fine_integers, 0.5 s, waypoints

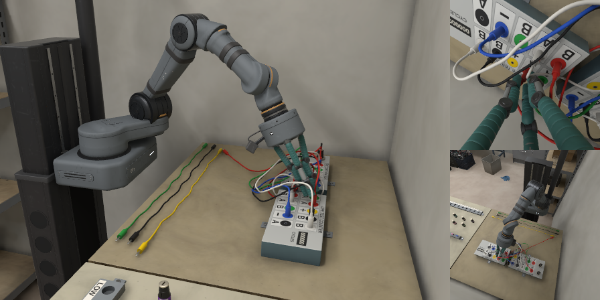R 660 -69 896, 49 -17 -86, -79 32 -51, 14. Base. Camera 670 -971 1340, -23 90 -36, 97 25 1
65956,-6928,89608,-15444,22798,-6093,1425,0,0,0

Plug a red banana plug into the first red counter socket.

61976,-3972,94778,-15381,23645,-4645,1434,0,3,0
